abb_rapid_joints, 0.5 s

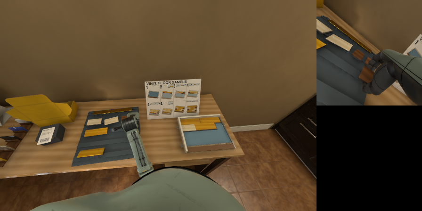R joints -47 7 115 -11 -84 14, 455 373 919, 4 2 -100, 86 50 5, 52, tips 20 20 149, 30 92 150, 9 92 150, -13 51 67. Torso joints 677. Base. Head 23 49. Camera 102 31 1655, 61 26 -75, 39 -92 0
MoveAbsJ [-47.0,6.8,115.4,-10.8,-83.7,14.3], vmax, fine, tool0;
g_MoveTo 52.3;
Set_thumb [19.8,20.5,148.8];
Set_index [30.4,91.8,149.8];
Set_middle [8.5,91.9,149.6];
Set_ring [-13.5,51.2,67.4];
Set_torso [677.0];
Set_base [0.0,0.0,0.0];
Set_head [22.8,48.6];

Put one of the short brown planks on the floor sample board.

MoveAbsJ [-33.3,6.2,124.5,-2.2,-90.8,2.7], vmax, fine, tool0;
g_MoveTo 37.8;
Set_thumb [20.6,30.4,147.7];
Set_index [30.6,86.9,149.9];
Set_middle [8.4,87.1,148.7];
Set_ring [-13.4,51.3,67.0];
